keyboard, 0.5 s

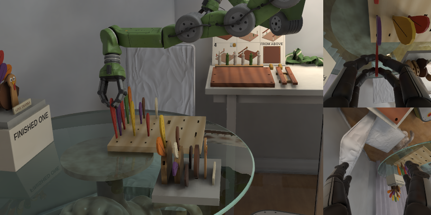R 177 321 2144, -51 83 -23, 40 0 -92, 126, tips 18 -74 147, 18 74 147, -18 74 147, -18 -74 147. L -194 484 1474, -1 88 -47, 99 -7 -15, 0, tips 18 7 146, 18 -9 146, -18 -9 146, -18 8 146. Base. Camera 651, -1 32 95, 100 3 0

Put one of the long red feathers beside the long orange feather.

L> d26 r8 s25 i11 e1 l2 x1
